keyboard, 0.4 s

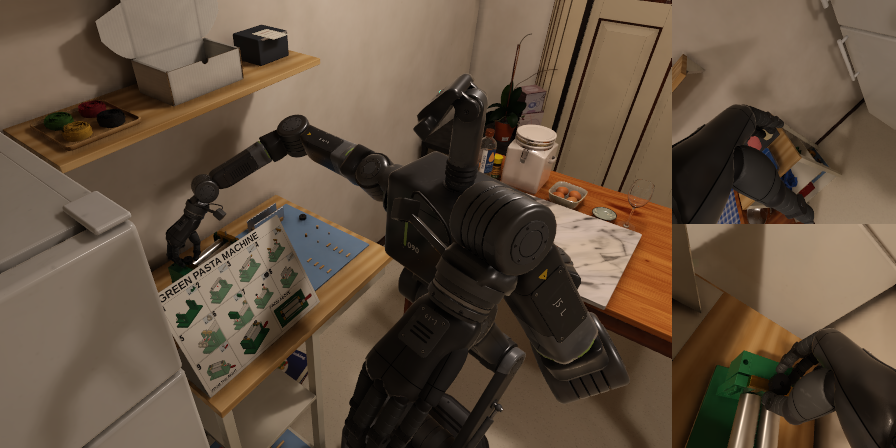R -451 947 1076, -1 100 1, -73 0 -68, 24, tips 22 26 125, 20 68 126, 0 62 126, -10 41 62, -22 41 56. L 57 468 295, 0 100 0, 77 0 63, 96, tips 15 12 123, 21 -106 124, 4 -106 125, -13 -107 122, -28 -104 102. Base. Camera 1090, -1 61 79, 100 2 0

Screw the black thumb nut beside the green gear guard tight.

R> x1 thumb -14 1 0 index 11 -9 0 middle 14 4 1
